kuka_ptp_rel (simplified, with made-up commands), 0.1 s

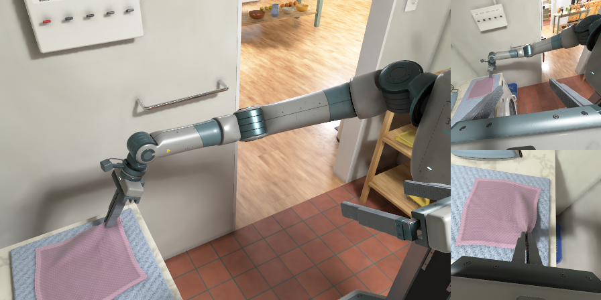R joints 55 41 -38 58 -128 67 5, 832 -517 958, 50 -1 -86, -2 -100 0, 4. L joints 62 30 -24 128 -75 85 -3, 443 26 1331, -5 -86 -51, -100 7 -3, 128. Torso joints 820. Camera 891 294 1763, -39 -71 -59, -88 48 0

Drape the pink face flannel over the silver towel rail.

R: PTP_REL {A1 1.05, A2 0.74, A3 0.57, A4 2.11, A5 -0.07, A6 2.58, A7 0.94}
R: GRIP(0.0)
L: PTP_REL {A1 0.08, A2 -0.01, A3 0.01, A4 -0.03, A5 0.04, A6 0.02, A7 0.04}
